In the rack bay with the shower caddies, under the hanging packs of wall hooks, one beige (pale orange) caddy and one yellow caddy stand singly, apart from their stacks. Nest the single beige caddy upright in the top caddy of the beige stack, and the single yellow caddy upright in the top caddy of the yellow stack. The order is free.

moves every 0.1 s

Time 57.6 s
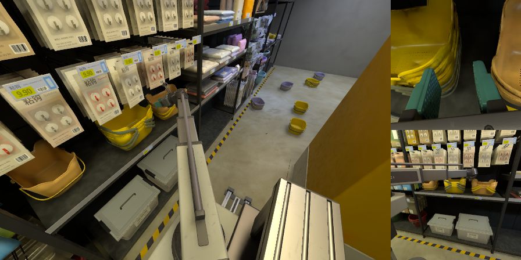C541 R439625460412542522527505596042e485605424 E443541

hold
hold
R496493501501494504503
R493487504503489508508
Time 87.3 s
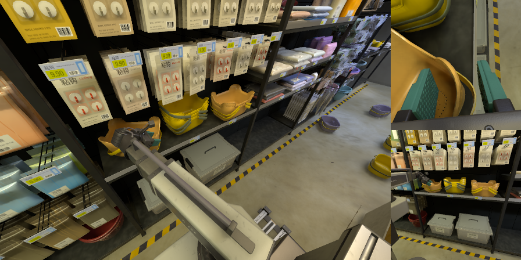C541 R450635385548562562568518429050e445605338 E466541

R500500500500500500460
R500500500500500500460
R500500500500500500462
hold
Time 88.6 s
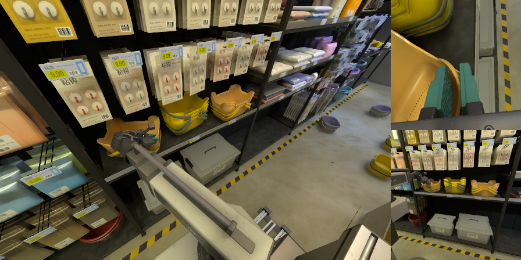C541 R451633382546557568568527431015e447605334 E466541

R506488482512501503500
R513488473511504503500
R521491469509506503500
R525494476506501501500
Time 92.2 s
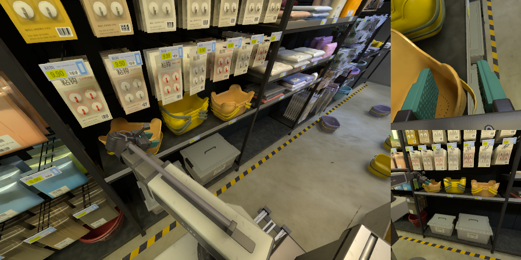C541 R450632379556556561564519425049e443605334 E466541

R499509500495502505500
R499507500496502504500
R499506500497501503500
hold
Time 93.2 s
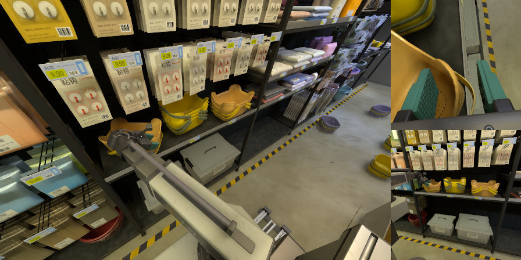C541 R450635379554563556560518422049e443605336 E466541

hold
R500500500500500500460
hold
hold
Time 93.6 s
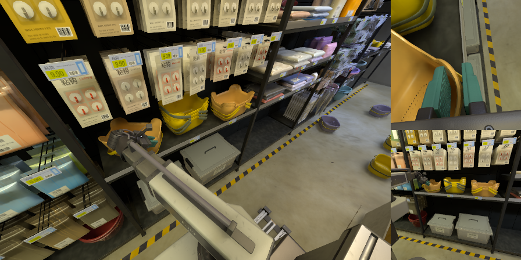C541 R450635379554563556560518422014e443605336 E466541

hold
hold
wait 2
R500498498502500500500
R501496496504500500500
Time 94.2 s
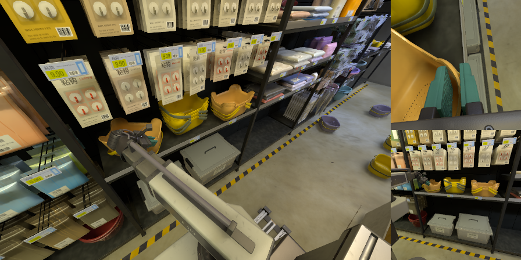C541 R450635379554562557560519422013e443605335 E466541

R502494492507499501500
R502492489509499502500
R502490486512500503500
R503488485513500503500
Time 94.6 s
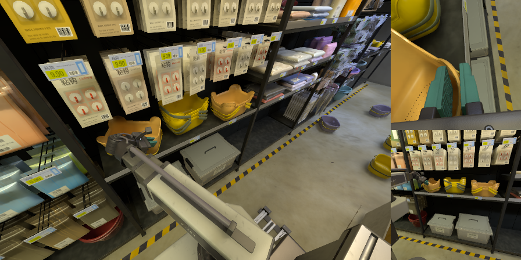C541 R450633376553557563560527425013e445605329 E466541

R506488490512496502500
R509490499509491501500
R510493511506487501500
R510496519503485501500
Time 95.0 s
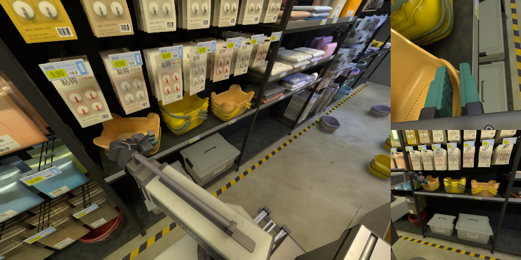C541 R453628375544548576567539436013e452605323 E466541

R510498523502484501500
R510498522502483501500
R509497520502483500500
R509498519501484500500
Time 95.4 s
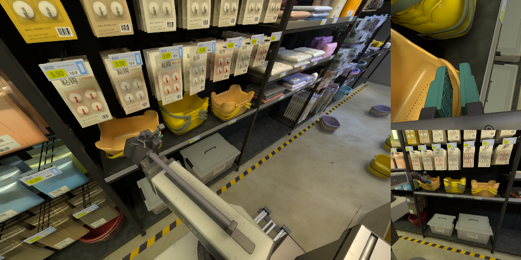C541 R457628383525547585580540455013e463605325 E466541

R508498518501485501500
R507498517501484501500
R505497517501484501500
R503498518501484501500
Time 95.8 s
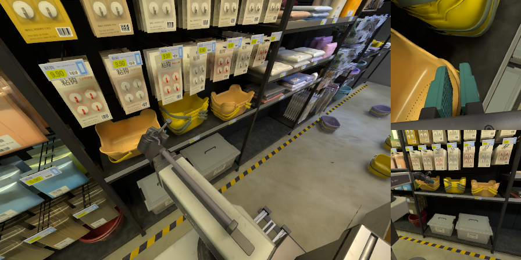C541 R460627390505547588588539474013e473605328 E466541

R502498518502484501500
R502498517502484501500
R503498516501484501500
R504498515500485502500
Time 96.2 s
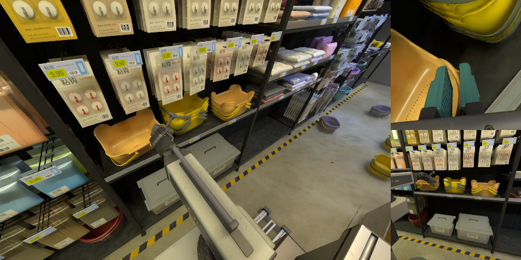C541 R460627397484545588592540496013e482605333 E466541

R506498513501485502500
R508498511501485501500
R511498508501485501500
R513498507501485501500
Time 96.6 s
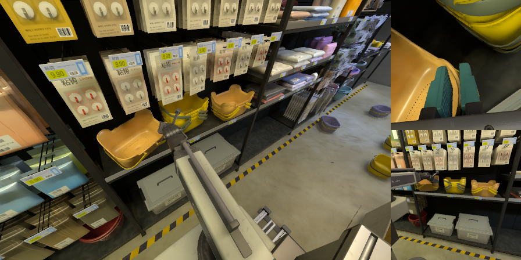C541 R463627401467545583591540514013e491605339 E466541

R516499505501484502500
R520499503501484501500
R525498501500484501500
R531497499500485501500
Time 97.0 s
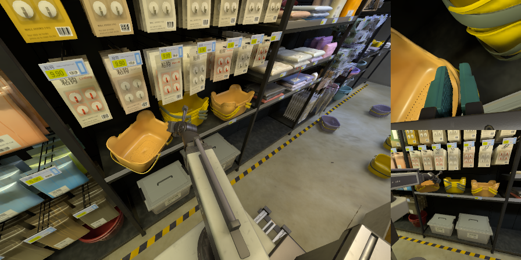C541 R471626403447544572584540537013e504605343 E466541

R537498497500486502500
R543499495501488502500
R547500495500491501500
R548500495500495500500
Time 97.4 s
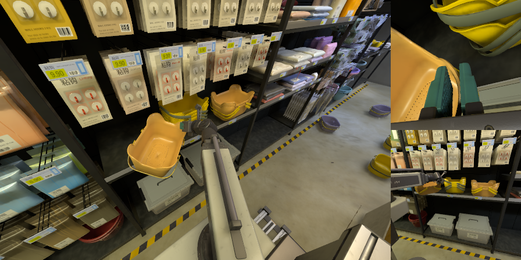C541 R488626401434543561575540553013e521605346 E466541

R548500496499498500500
R548500496499501500500
R550501497498503500500
R550501498498506500500
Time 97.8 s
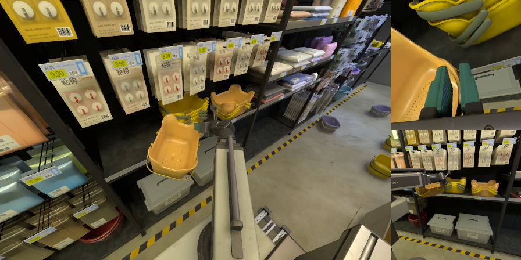C541 R507626399433543560574540554013e536605345 E466541

R551501499498508500500
R550502500498510500500
R551502501498513500500
R551502502498515500500
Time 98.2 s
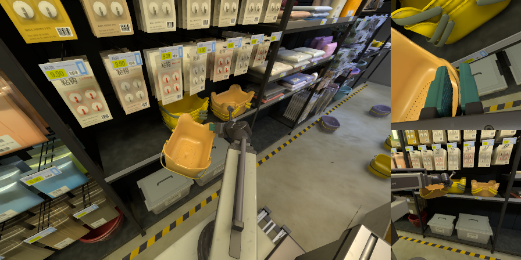C541 R525626399439544566579540546013e548605342 E466541

R548502503498516500500
R545502504498517500500
R541502504498517500500
R539502504498517500500
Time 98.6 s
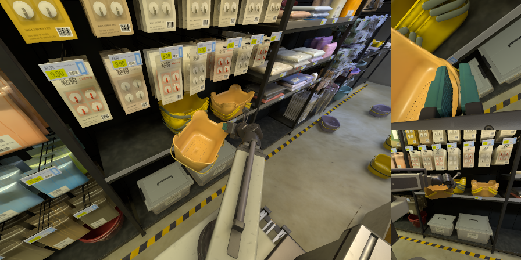C541 R546627400458545579588540525013e556605339 E466541

R536502504498517500500
R534502503498517501500
R532501503498517501500
R531501502499517501500
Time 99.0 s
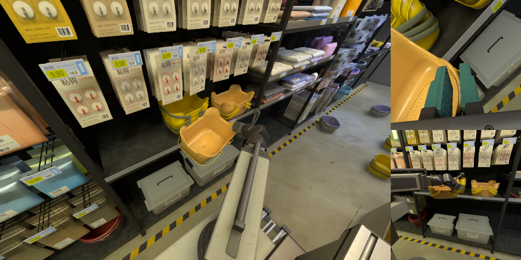C541 R558627402474546585592540506013e560605338 E466541

R530501501499517501500
R529502500499517501500
R530501501499517501500
R530501501499517501500
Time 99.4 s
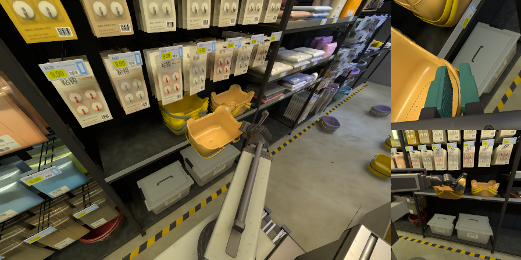C541 R572628402497547588590540482013e561605337 E466541

R531502503499517501500
R532502505499516501500
R531501508499515501500
R527501509500513501500
